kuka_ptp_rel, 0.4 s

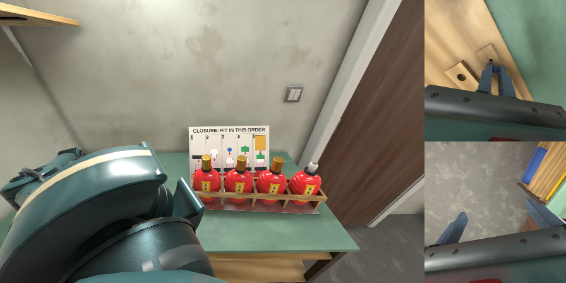R joints -23 125 33 115 -59 82 -140, 377 -299 343, 0 0 -100, 0 100 0, 110. L joints 115 133 -115 40 -96 74 -163, -138 756 32, 0 0 -100, -96 -26 0, 12. Torso joints 443. Base. Head 56 32. Camera 79 74 592, 47 70 -54, 83 -56 0

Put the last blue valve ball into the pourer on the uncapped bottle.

R: PTP_REL {A1 0.03, A2 -0.01, A3 0.01, A4 -0.05, A5 0.03, A6 0.06, A7 -0.04}
L: PTP_REL {A1 -5.58, A2 2.87, A3 5.64, A4 9.36, A5 -0.68, A6 3.55, A7 5.02}
L: GRIP(9.1)
